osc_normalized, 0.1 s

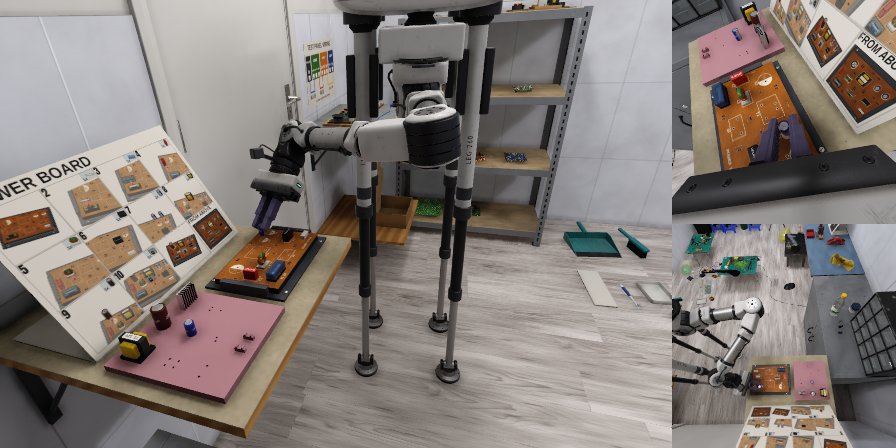R 545 -348 47, 67 -28 -68, -39 -92 0, 14. Base. Camera 1258 -48 437, -87 -16 -47, -15 99 -6

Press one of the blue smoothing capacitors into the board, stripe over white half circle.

[-0.001, 0.007, -0.007, 0.000, 0.000, 0.014, 0.86, 0.000, 0.000, 0.000]
